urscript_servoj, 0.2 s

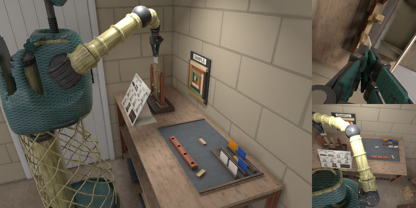R joints 119 -14 61 62 -47 -76 147, 747 345 1231, -1 -1 -100, -99 -12 1, 2. Torso joints 789. Base. Camera 125 -1334 1670, 31 84 -44, 94 -35 -2
servoj([2.0704, -0.2478, 1.0692, 1.0893, -0.8276, -1.3280, 2.5645])
rq_move(250)
set_torso([0.789])
set_base([0.000, 0.000, 0.0000])

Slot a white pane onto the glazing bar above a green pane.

servoj([2.0585, -0.3090, 1.0529, 1.0228, -0.8034, -1.3289, 2.6657])
rq_move(255)
set_base([0.000, 0.000, -0.0003])
